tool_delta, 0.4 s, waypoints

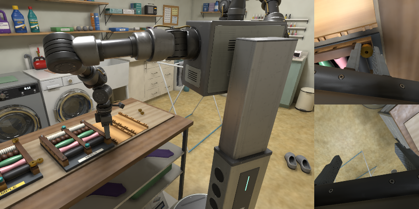R 379 129 1166, 0 100 0, -93 0 -36, 110. L -237 505 795, 0 100 0, 37 0 -93, 23. Base. Camera 582, 0 40 92, 100 -1 0

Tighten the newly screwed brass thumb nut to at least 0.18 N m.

R500499500 L501499499500500520515 B500500500
